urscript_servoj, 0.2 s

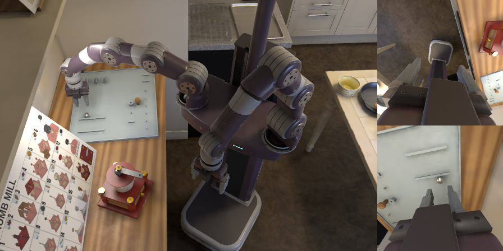R joints 74 66 15 47 0 51 -113, 211 -714 114, 1 -1 -100, 63 -77 1, 38. L joints -25 7 16 117 0 39 24, 346 56 300, 0 0 -100, 0 -100 0, 94. Torso joints 849. Base. Camera 847 290 1292, -53 -33 -78, -54 84 0
servoj([1.2928, 1.1510, 0.2583, 0.8276, 0.0047, 0.8906, -1.9798]) # right
rq_move(153) # right
servoj([-0.4287, 0.1290, 0.2829, 2.0456, 0.0028, 0.6841, 0.4260]) # left
rq_move(0) # left
set_torso([0.849])
set_base([0.000, 0.000, 0.0000])

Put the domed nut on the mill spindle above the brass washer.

servoj([1.2935, 1.1458, 0.2452, 0.8466, 0.0049, 0.8895, -1.9807]) # right
servoj([-0.4289, 0.1180, 0.2782, 2.0440, 0.0026, 0.7004, 0.4265]) # left
set_torso([0.824])
